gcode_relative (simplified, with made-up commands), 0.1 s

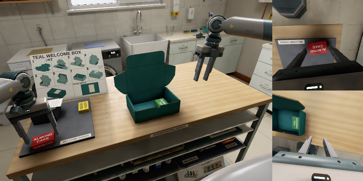R 643 -273 163, -1 15 -99, 7 -99 -15, 50. L 586 504 49, 0 0 -100, -18 98 0, 100. Base. Camera 17 220 539, 84 -20 -51, -26 -97 -5

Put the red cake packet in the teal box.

T2 G91 G1 X0.4 Y-0.5 Z-0.8
